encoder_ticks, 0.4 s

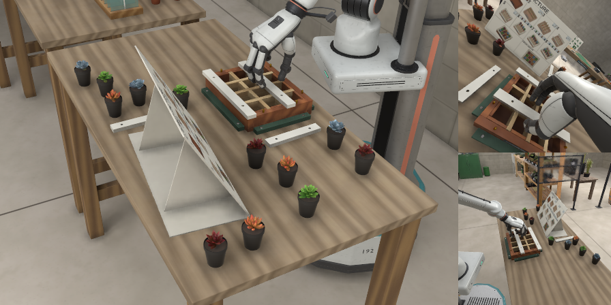R joints -45 -9 135 -44 28 47, 420 305 86, 1 0 -100, 94 35 0, 50, tips 21 31 176, 34 102 178, 9 102 178, -14 57 94, -31 56 84. Torso joints 457. Base. Camera 750 1746 914, -11 -79 -60, -99 13 1
1540,1942,3580,1542,2370,2583,50,21,31,176,34,102,178,9,102,178,-14,57,94,-31,56,84,457,0,0,2048

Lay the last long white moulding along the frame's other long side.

1544,1962,3590,1516,2338,2622,40,21,36,176,34,98,178,9,97,178,-14,57,94,-30,56,84,457,0,0,2048
